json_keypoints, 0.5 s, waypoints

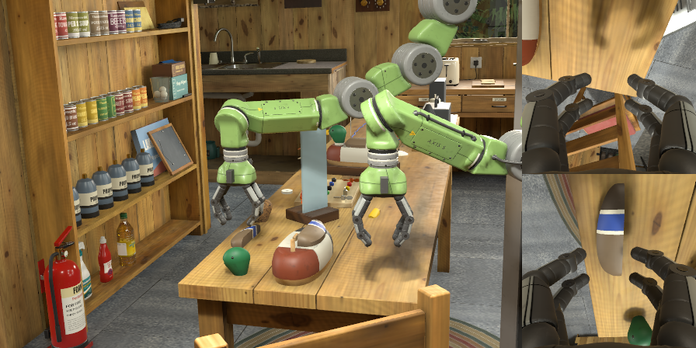R 609 -309 864, 0 0 -100, -77 64 0, 53, tips 19 -35 146, 18 34 147, -18 35 146, -18 -35 146. L 440 101 910, 2 1 -100, -89 45 -1, 43, tips 18 30 147, 18 -29 147, -18 -29 146, -18 30 147. Base. Camera 1131 1282 1375, -34 -91 -23, -93 35 -4
{"right": {"points": [609.0, -308.9, 983.5, 636.8, -332.7, 863.6, 580.5, -286.1, 863.5], "thumb": [18.8, -34.8, 146.3], "index": [18.4, 34.4, 146.5], "middle": [-18.4, 34.8, 146.3], "ring": [-18.4, -35.1, 146.2]}, "left": {"points": [438.2, 100.0, 1030.4, 412.2, 115.5, 910.1, 468.4, 87.3, 910.8], "thumb": [18.4, 29.6, 146.7], "index": [18.4, -29.3, 146.6], "middle": [-18.4, -29.3, 146.4], "ring": [-18.4, 29.7, 146.9]}, "base": [0.0, 0.0, 0.000]}

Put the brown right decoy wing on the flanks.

{"right": {"points": [606.0, -312.1, 933.5, 634.8, -334.9, 813.4, 578.0, -287.9, 813.5], "thumb": [18.9, -35.0, 146.4], "index": [18.4, 34.7, 146.6], "middle": [-18.4, 34.7, 146.4], "ring": [-18.4, -35.4, 146.3]}, "left": {"points": [438.2, 100.1, 1030.3, 412.2, 115.5, 910.0, 468.3, 87.4, 910.7], "index": [18.4, -29.4, 146.7], "middle": [-18.4, -29.0, 145.9], "ring": [-18.4, 29.6, 146.9]}, "base": [0.1, 0.0, 0.000]}
